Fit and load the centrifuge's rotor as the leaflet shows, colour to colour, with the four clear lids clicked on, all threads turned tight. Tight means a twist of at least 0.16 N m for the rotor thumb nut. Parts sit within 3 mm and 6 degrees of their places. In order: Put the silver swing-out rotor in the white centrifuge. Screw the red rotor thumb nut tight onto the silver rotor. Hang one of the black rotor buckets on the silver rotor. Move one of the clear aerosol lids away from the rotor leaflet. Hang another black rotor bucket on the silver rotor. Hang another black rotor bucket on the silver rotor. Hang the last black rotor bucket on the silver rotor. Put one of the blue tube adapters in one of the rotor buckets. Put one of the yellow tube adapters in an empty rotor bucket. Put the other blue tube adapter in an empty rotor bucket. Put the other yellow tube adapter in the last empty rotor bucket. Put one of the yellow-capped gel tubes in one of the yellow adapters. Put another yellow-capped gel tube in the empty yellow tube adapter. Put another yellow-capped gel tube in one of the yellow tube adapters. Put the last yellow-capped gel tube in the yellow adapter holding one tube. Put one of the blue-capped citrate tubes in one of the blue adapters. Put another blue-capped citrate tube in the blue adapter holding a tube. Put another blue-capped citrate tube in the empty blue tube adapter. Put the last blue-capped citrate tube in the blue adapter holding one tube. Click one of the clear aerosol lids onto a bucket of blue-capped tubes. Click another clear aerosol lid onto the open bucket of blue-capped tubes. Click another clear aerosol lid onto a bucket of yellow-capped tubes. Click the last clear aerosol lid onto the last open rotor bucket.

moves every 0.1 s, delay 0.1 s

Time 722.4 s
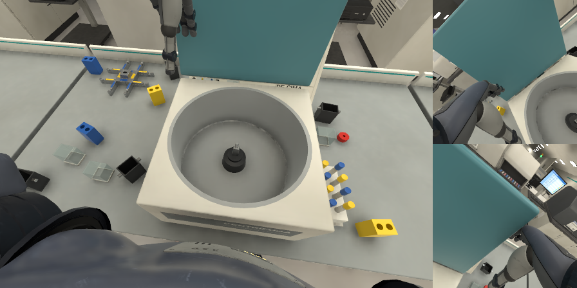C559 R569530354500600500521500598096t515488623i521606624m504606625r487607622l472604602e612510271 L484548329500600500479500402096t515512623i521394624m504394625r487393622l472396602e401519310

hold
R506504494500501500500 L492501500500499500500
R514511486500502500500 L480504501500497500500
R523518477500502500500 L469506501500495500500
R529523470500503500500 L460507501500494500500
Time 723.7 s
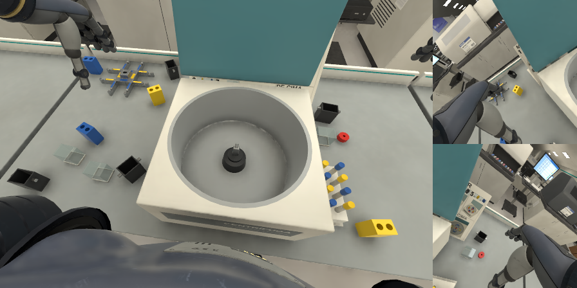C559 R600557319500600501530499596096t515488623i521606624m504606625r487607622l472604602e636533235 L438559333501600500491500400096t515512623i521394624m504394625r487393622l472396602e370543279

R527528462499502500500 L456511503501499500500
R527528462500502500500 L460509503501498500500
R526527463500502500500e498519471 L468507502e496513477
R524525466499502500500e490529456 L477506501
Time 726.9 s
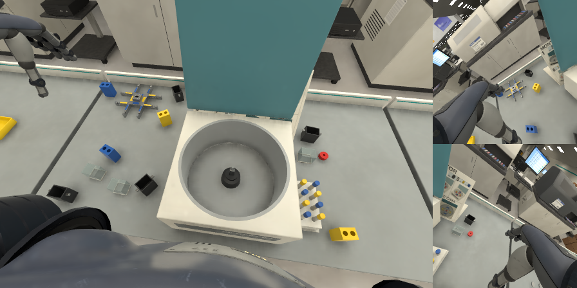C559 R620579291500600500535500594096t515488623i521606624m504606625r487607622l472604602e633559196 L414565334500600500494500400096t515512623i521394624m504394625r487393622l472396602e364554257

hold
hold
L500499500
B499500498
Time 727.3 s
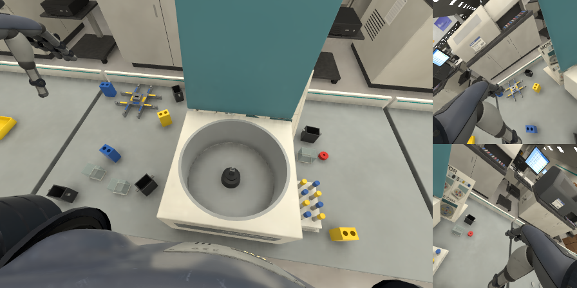C559 R620579291500600500535500594096t515488623i521606624m504606625r487607622l472604602e633559196 L414565334500600500494500400096t515512623i521394624m504394625r487393622l472396602e364553257

B497500493
B495500486
R500500499 B493500479
R501500498 B490500473
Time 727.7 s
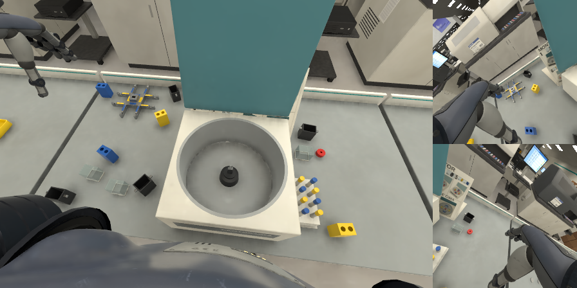C559 R620578291500600500535500594096t515488623i521606624m504606625r487607622l472604602e633559197 L414565334500600500494500400096t515512623i521394624m504394625r487393622l472396602e364553256

B488500468
B486500463
L500500500 B483501457
B481501451
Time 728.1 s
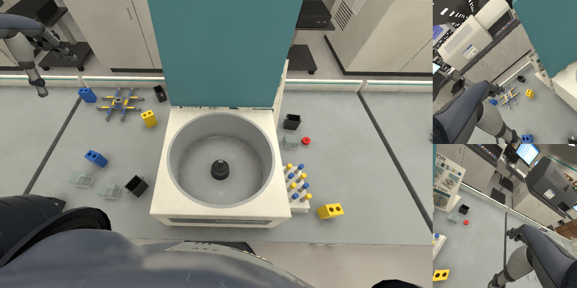C559 R620579291500600500535500594096t515488623i521606624m504606625r487607622l472604602e633559199 L414565334500600500494500400096t515512623i521394624m504394625r487393622l472396602e364553256

L501499499 B480501447
B478501444
R500500499500501500500 L500500500500501500500 B476501439
L500500500 B475502434
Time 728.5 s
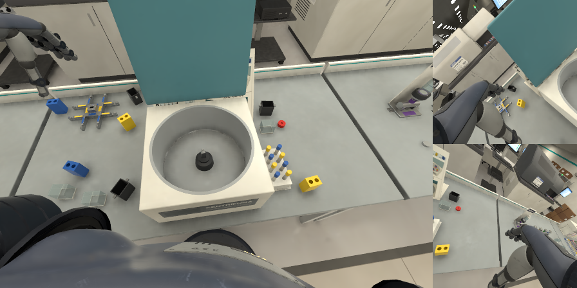C559 R620579291500600500535500594096t515488623i521606624m504606625r487607622l472604602e634559200 L415565334500600500494500400096t515512623i521394624m504394625r487393622l472396602e363553255

B474502429
B472502427
B471502426
B470502423
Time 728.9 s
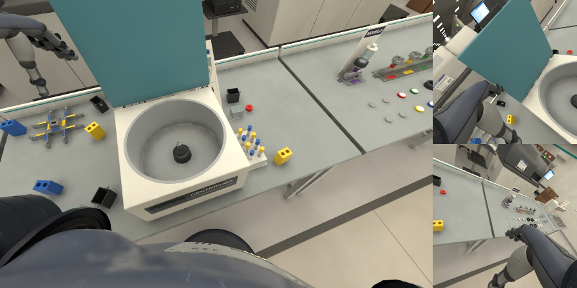C559 R620579290500600500536500593096t515488623i521606624m504606625r487607622l472604602e634559201 L415565334500600500494500400096t515512623i521394624m504394625r487393622l472396602e363553255

B469502420
B468503418
R500499499 B468503416
B468503417
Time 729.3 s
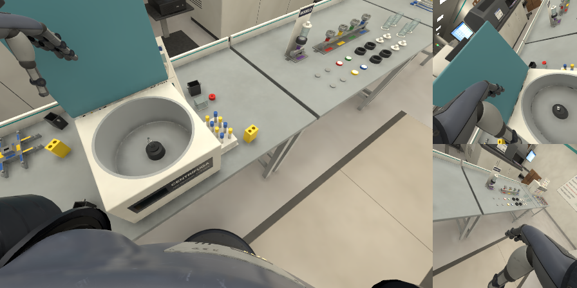C559 R620579290500600500536500593096t515488623i521606624m504606625r487607622l472604602e633559195 L415565335500600500494500400096t515512623i521394624m504394625r487393622l472396602e364553257

B468503418
B468503417
B468503418
B468503419
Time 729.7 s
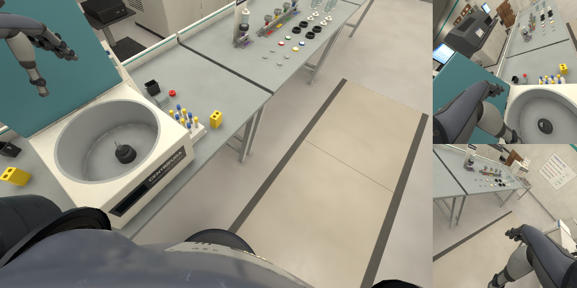C559 R620579290500600500536500593096t515488623i521606624m504606625r487607622l472604602e634559201 L415565335500600500494500400096t515512623i521394624m504394625r487393622l472396602e363553255

B469503420
B470503422
B471503425
R499500501 B471502428
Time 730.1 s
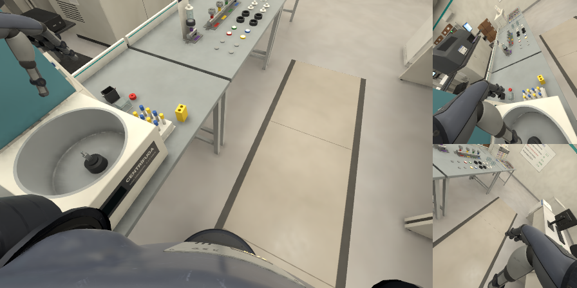C559 R620579290500600500536500593096t515488623i521606624m504606625r487607622l472604602e634559201 L415565335500600500494500400096t515512623i521394624m504394625r487393622l472396602e363553255

B473502431
B474502433
B476502436
B478502442
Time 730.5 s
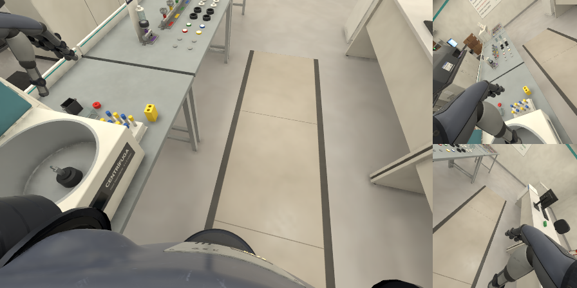C559 R620579290500600500536500593096t515488623i521606624m504606625r487607622l472604602e634559200 L415565335500600500494500400096t515512623i521394624m504394625r487393622l472396602e363553256

R499500501 B479502446
B481502451
L499500500 B483502456
L499500500 B485501461
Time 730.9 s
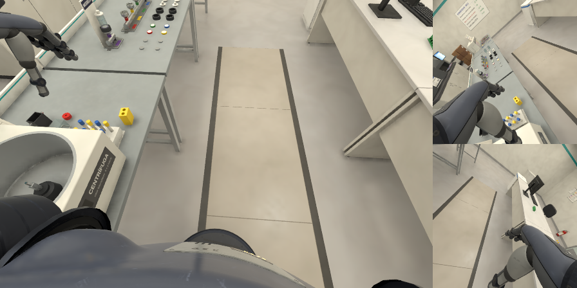C559 R620579291500600500536500593096t515488623i521606624m504606625r487607622l472604602e633559199 L415565335500600500494500400096t515512623i521394624m504394625r487393622l472396602e364553256

B487501466
L499500500 B490501471
B492501476
R500500502 B494501482
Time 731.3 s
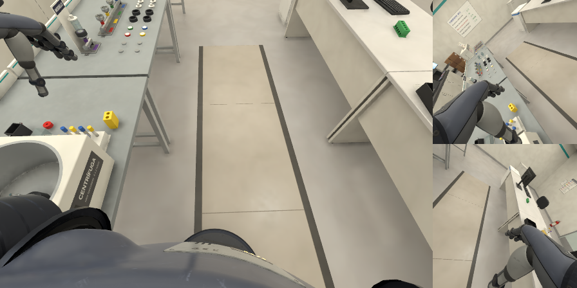C559 R620579291500600500536500593096t515488623i521606624m504606625r487607622l472604602e633559197 L415565334500600500494500400096t515512623i521394624m504394625r487393622l472396602e364553257

R499500502500499500500 L499500500500499500500 B496501489
hold
B495501503
L500501501 B485501514
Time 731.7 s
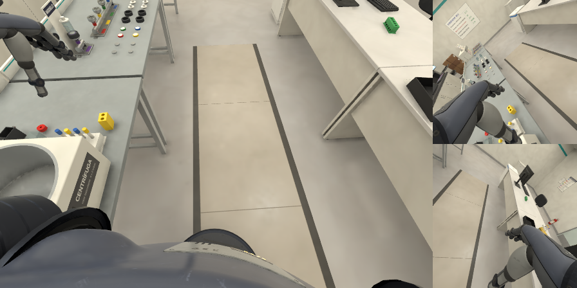C559 R620579291500600500535500594096t515488623i521606624m504606625r487607622l472604602e633559196 L414565334500600500495500400096t515512623i521394624m504394625r487393622l472396602e364553257

B472500530
R499498495 L498498494 B461499549
R497497495 L496498492 B452498561
B445497569
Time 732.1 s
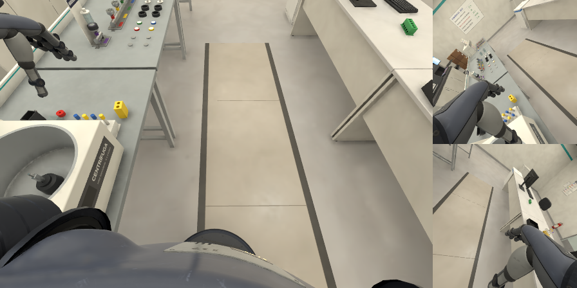C559 R620579291500600500535500594096t515488623i521606624m504606625r487607622l472604602e633559195 L414565334500600500494500400096t515512623i521394624m504394625r487393622l472396602e365553262

B440495575
R501500500 L501499500 B436495578
B435494575
B436494573
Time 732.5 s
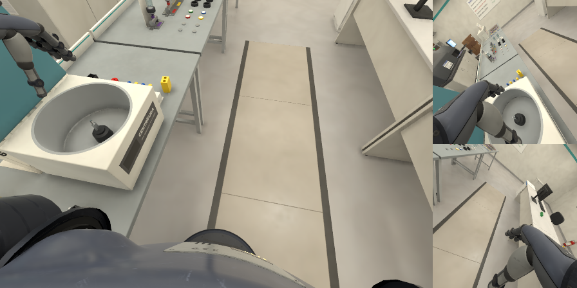C559 R620578291500600500535500594096t515488623i521606624m504606625r487607622l472604602e634559196 L414565334500600500494500400096t515512623i521394624m504394625r487393622l472396602e366553263

B440494568
B446495559
L503500502 B454496548
R503502502 B463497537
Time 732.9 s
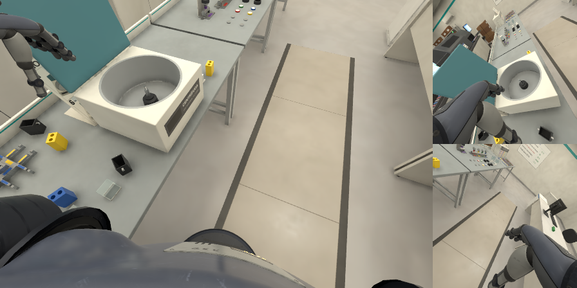C558 R620578291500600500535500594096t515488623i521606624m504606625r487607622l472604602e634559197 L414565334501600501494501400096t515512623i521394624m504394625r487393622l472396602e366554262

B474497525
L502501503 B486498512
R501501502 L502501505
hold
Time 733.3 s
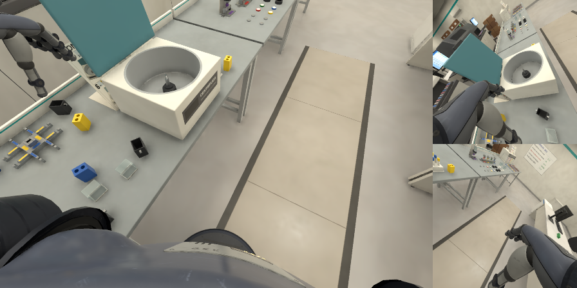C558 R620578291500600500535500594096t515488623i521606624m504606625r487607622l472604602e634559197 L414565334500600501494501400096t515512623i521394624m504394625r487393622l472396602e365554258

hold
L500500499
hold
hold
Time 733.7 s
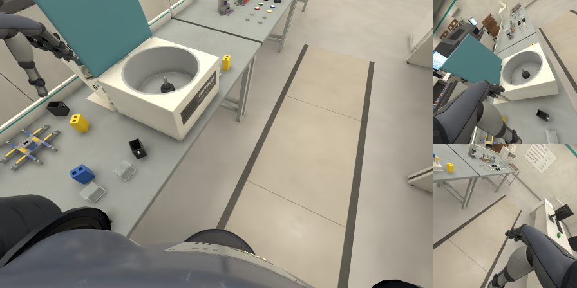C559 R620579291500600500535500594096t515488623i521606624m504606625r487607622l472604602e633559195 L414565334500600500494500400096t515512623i521394624m504394625r487393622l472396602e364553257

hold
hold
hold
hold
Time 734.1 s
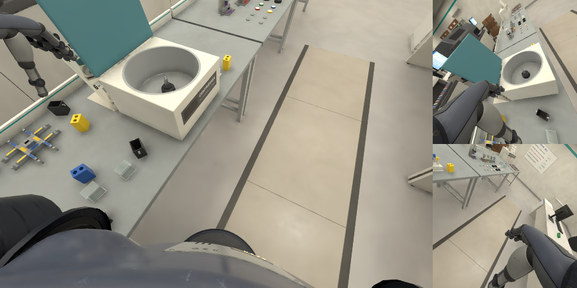C559 R620579291500600500535500594096t515488623i521606624m504606625r487607622l472604602e633559195 L414565334500600500494500400096t515512623i521394624m504394625r487393622l472396602e364553257

B502500502
B509500509
B519500520
B528501535
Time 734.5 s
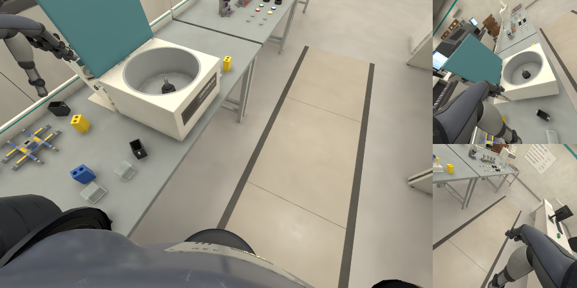C558 R620578291500600500535500594096t515488623i521606624m504606625r487607622l472604602e633559196 L414564334500600501494501400096t515512623i521394624m504394625r487393622l472396602e364553258

R500502506 L500502505 B537502550
B545503559
L497501501 B553504564
R499499502 B559505569
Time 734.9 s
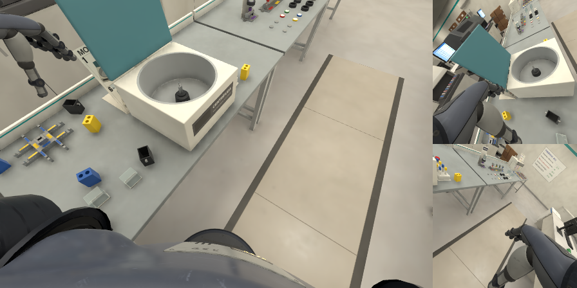C558 R620579291500600500535500594096t515488623i521606624m504606625r487607622l472604602e632559190 L414565334500600500494500400096t515512623i521394624m504394625r487393622l472396602e364553257

B563506573
L500501502 B566507575
B568507574
B569507571
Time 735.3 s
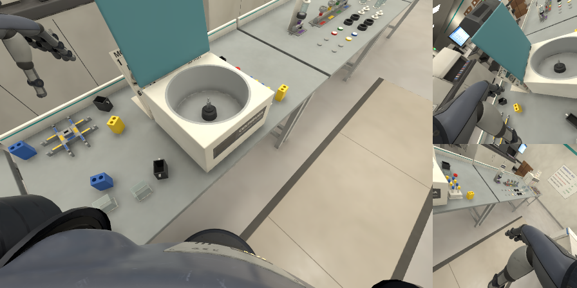C559 R619579291500600500535500594096t515488623i521606624m504606625r487607622l472604602e631559189 L414565334500600500494500400096t515512623i521394624m504394625r487393622l472396602e364553257

R498500500 B568506569
B565506565
B560506561
B555505554
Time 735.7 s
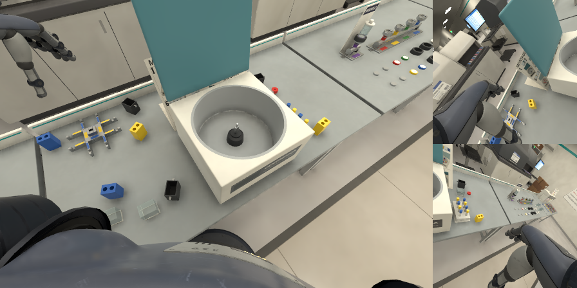C559 R619579291500600500535500594096t515488623i521606624m504606625r487607622l472604602e631558189 L414565334500600500494500400096t515512623i521394624m504394625r487393622l472396602e364553256

B549504545
B541503538
R500499497 L501499499 B532503531
B523502521
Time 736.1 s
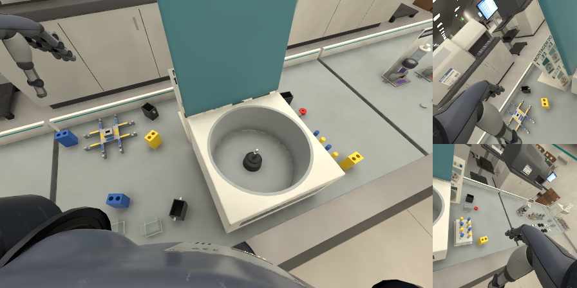C559 R619579291500600499535500594096t515488623i521606624m504606625r487607622l472604602e632558192 L414565334500600500494500400096t515512623i521394624m504394625r487393622l472396602e364553256

B514502509
R501499496 L500499497
hold
hold
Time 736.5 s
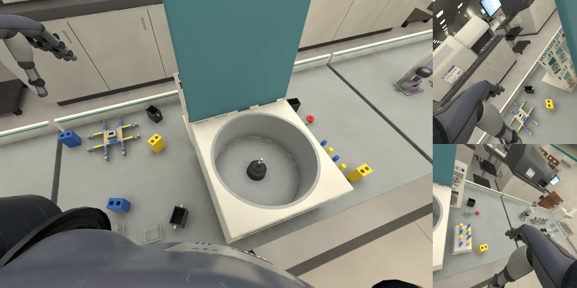C559 R620579291500600500535500594096t515488623i521606624m504606625r487607622l472604602e633559196 L414565334500600500494500400096t515512623i521394624m504394625r487393622l472396602e364553256

hold
hold
hold
hold
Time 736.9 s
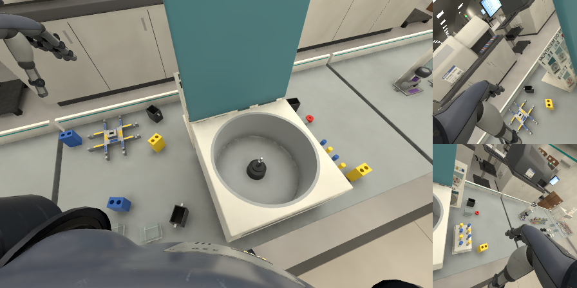C559 R620579291500600500535500594096t515488623i521606624m504606625r487607622l472604602e633559195 L414565334500600500494500400096t515512623i521394624m504394625r487393622l472396602e364553257

hold
hold
hold
B500500500
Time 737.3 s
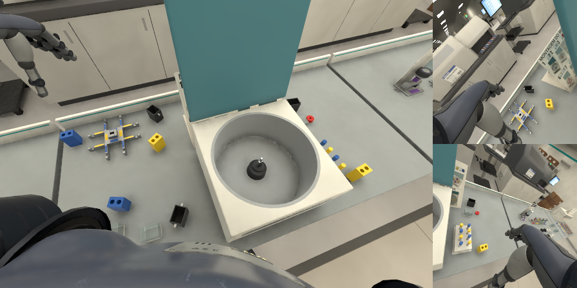C559 R620579291500600500535500594096t515488623i521606624m504606625r487607622l472604602e633559196 L414565334500600500494500400096t515512623i521394624m504394625r487393622l472396602e364553257

Lr500504501
Li501500500m501500500r500524499l501512505
Li502500500m502500500r501557481l504543504
Li502500500r502559455l507562480
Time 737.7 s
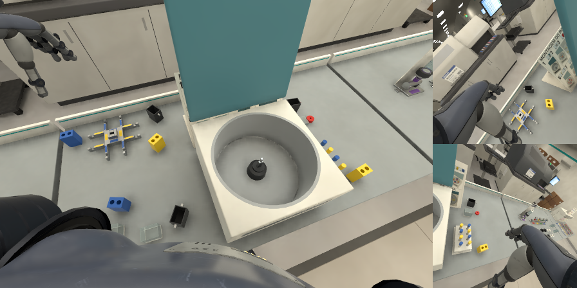C559 R620579291500600500535500594096t515488623i521606624m504606625r487607622l472604602e633559196 L414565334500600500494500400096t515512623i522395624m505394625r487411622l473404606e364553257

Lr503536450l505548456
Lr501510468l502520458
Ll500501477
Lr500500498l500499493
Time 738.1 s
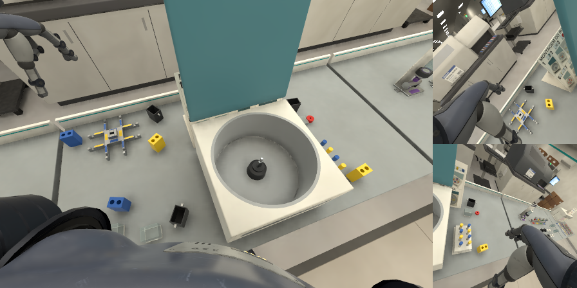C559 R620579291500600500535500594096t515488623i521606624m504606625r487607622l472604602e633559196 L414565334500600500494500400096t515512623i523394624m506394625r490460570l478462565e364553257

L500502503500501500500t500496501i500504501m500504500r500499497l501500497
L499509513500505500500t500492502i500507502r500499496l501500498
L497518522500510500500t500497501i501502501r500500498
L491527527500514500500r500500499
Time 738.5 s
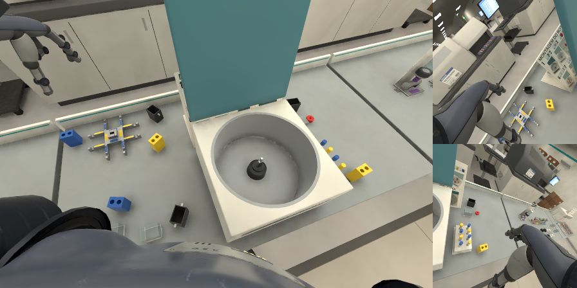C559 R620579291500600500535500594096t515488623i521606624m504606625r487607622l472604602e633559196 L414568338500600500489500401094t515507624i523399626m506397625r490460566l479461560e364553258

L485534526500517500500i500499500
L477539519500517500500
L472540513501517500500
L471540509501518500500
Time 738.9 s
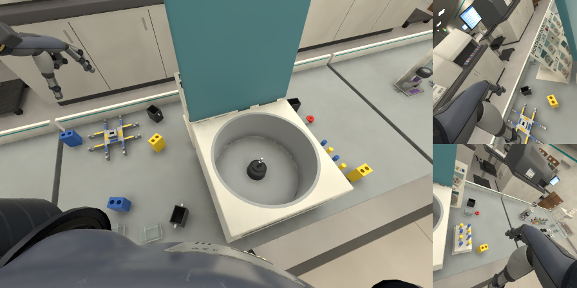C559 R620579291500600500535500594096t515488623i521606624m504606625r487607622l472604602e633559195 L406583348500600499465499406096t515508624i524398626m506398625r490460566l479461559e364553256

L474539508501518500500
L480537509501518500500
L485534509500518500500
L489533509500518501500
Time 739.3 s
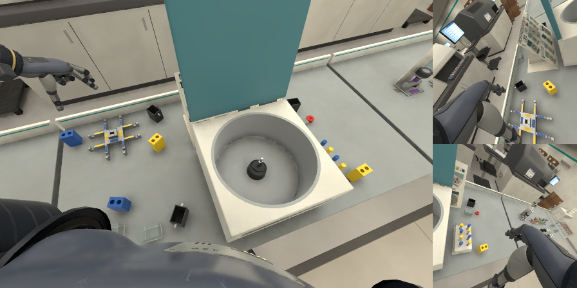C559 R620579291500600500535500594096t515488623i521606624m504606625r487607622l472604602e633559196 L396601352501600499438500421096t515508624i524398626m506398625r490460566l479461559e364553257

L492532510501518501500
L494531510501519500500
L496530510500519500500
L496532510500518501500
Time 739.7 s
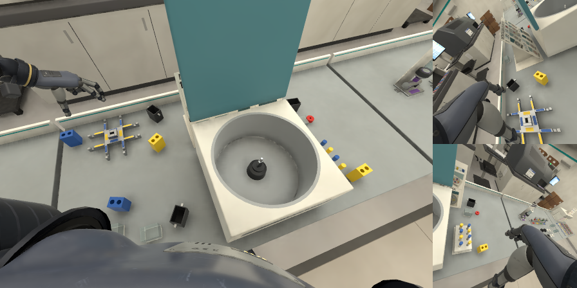C559 R620579291500600500535500594096t515488623i521606624m504606625r487607622l472604602e633559196 L393614356501600500421500439096t515508624i524398626m506398625r490460566l479461559e365552265

L497535510500518501500
L497540509500517500500e512502537
L497543508501515500500e514503536
L498543505501509500500e514509528
